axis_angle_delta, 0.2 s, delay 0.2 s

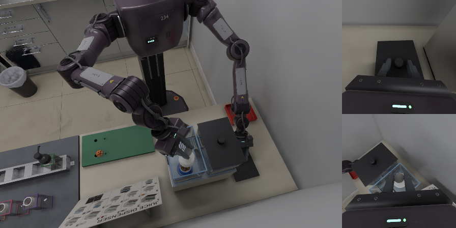R 700 -112 449, 44 41 -80, 68 -73 -1, 26. L 749 214 33, 74 -24 -63, -31 -95 0, 44. Base. Camera 856 -222 1068, -44 16 -88, 39 92 -2

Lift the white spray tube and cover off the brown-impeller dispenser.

right position: -5.7 1.6 3.1; rotation: -0.12 -0.17 -0.98 1.7; gripper: 1.3
left position: -4.3 0.1 4.6; rotation: 0.33 -0.04 -0.94 1.7
base: 0.0 0.0 0.0
